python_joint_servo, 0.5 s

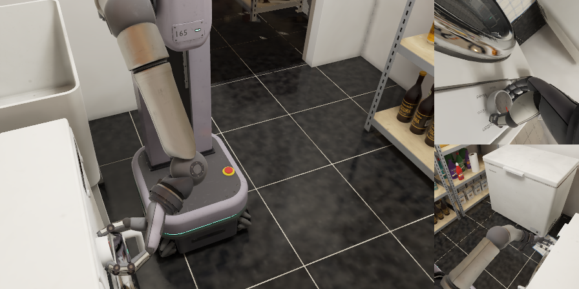R joints 111 4 8 77 69 63 -153, 605 -320 778, -2 -100 -1, 86 -1 -52, 46, tips 13 9 105, 17 69 106, 3 67 106, -10 63 102. Torso joints 616. Camera 1007 -278 1366, -67 27 -69, 38 93 0
arm.servo_j([1.941, 0.075, 0.142, 1.340, 1.208, 1.103, -2.671])
arm.gripper.move(0.046)
arm.move_thumb(0.013, 0.009, 0.105)
arm.move_index(0.017, 0.069, 0.106)
arm.move_middle(0.003, 0.067, 0.106)
arm.move_ring(-0.010, 0.063, 0.102)
torso.move(0.616)

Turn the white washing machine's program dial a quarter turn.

arm.servo_j([1.920, 0.050, 0.108, 1.380, 1.076, 1.180, -2.343])
arm.gripper.move(0.027)
arm.move_thumb(0.016, 0.049, 0.091)
arm.move_index(0.017, 0.046, 0.100)
arm.move_middle(0.004, 0.055, 0.102)
